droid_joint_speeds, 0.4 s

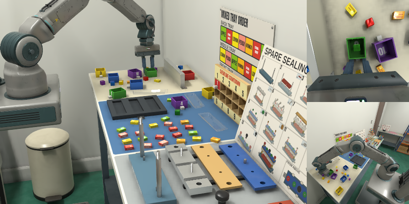R joints -35 55 -1 72 -6 56 127, 583 335 15, 1 -12 -99, -100 -3 -1, 25. Torso joints 505. Base. Camera 206 -1472 558, 20 91 -36, 97 -22 -3

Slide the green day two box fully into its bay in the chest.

[0.00, 0.00, 0.00, 0.00, 0.00, 0.00, 0.00, 0.82, 0.000, 0.000, 0.000, 0.000]
